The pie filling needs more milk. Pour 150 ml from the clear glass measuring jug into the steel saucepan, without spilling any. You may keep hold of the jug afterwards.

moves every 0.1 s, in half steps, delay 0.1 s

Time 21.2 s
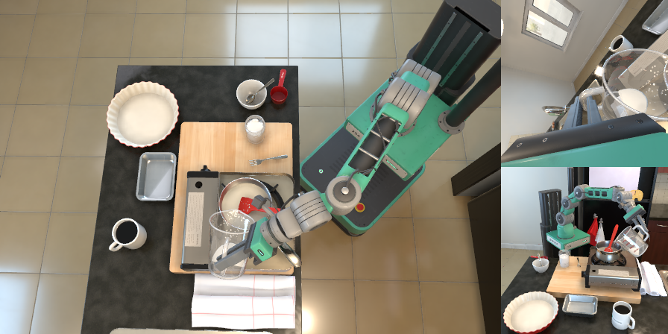C571 R474765278421549464514572568012e588737370

R517498481512492498500
R525500473518488499500
R533506467524484499500
R537514466526482497500
R539522470528482499500
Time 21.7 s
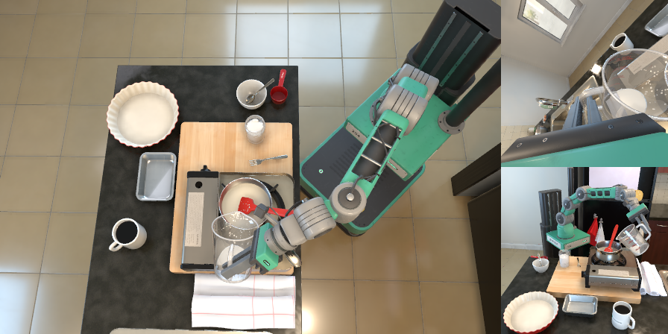C571 R480766271425556464508561579012e588741364

R539526472530480499500
R539528476532480501500
R537530479532480501500
R535534483532482503500
R533534487532482505500
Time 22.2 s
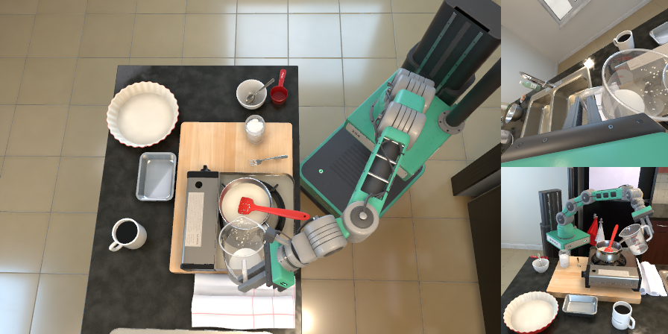C571 R489774264431565468493538592012e588747356

R528534489532480505500
R524532493532480505500
R518530497532478507500
R514528497530478509500
R508518502526476509500
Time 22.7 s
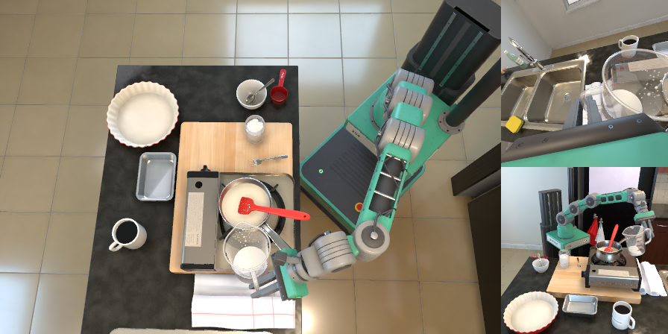C571 R495783261433569474474511596012e590752350

R504514504524476509500
R496500508520478507500
R492492508514480505500
R490486506508484504500
R494488506504490502500
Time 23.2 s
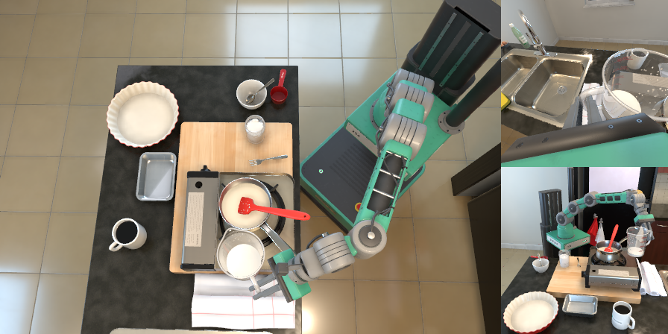C571 R494785261435570471455495589012e589748355

R498490504504496502500
hold
hold
R502496504504500502500
hold
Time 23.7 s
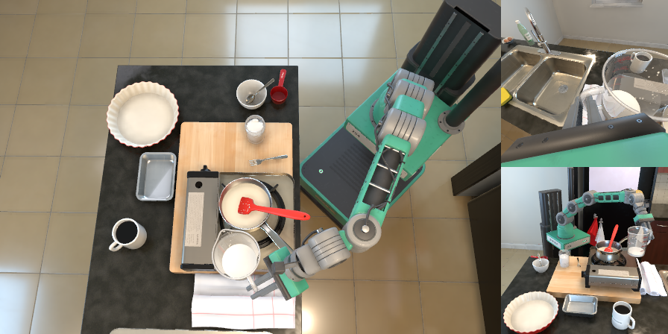C571 R494783262435570470453494588012e589748355

R502498502
R502496502504500504500
hold
hold
hold
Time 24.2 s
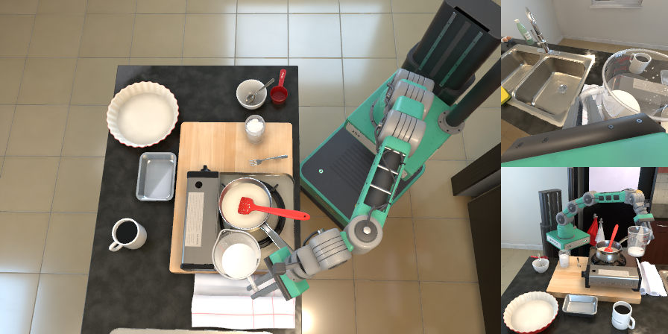C571 R494783262435570471453493588012e589748355

hold
hold
hold
hold
hold
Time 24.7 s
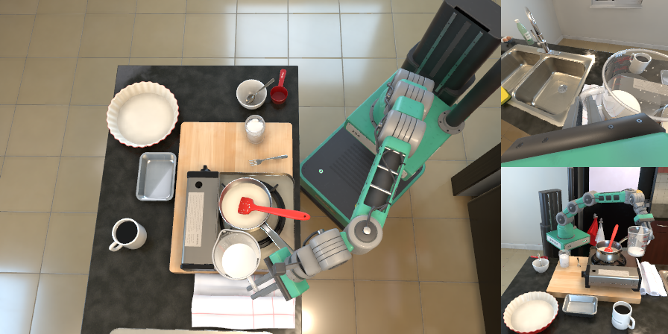C571 R494783262435570471453493588012e589748355

hold
hold
hold
hold
hold
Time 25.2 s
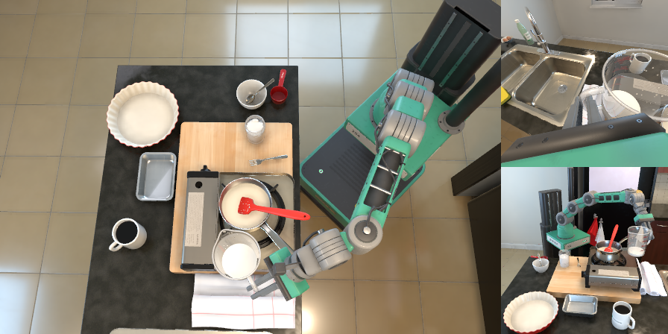C571 R494783262435570471453493588012e589748355

done
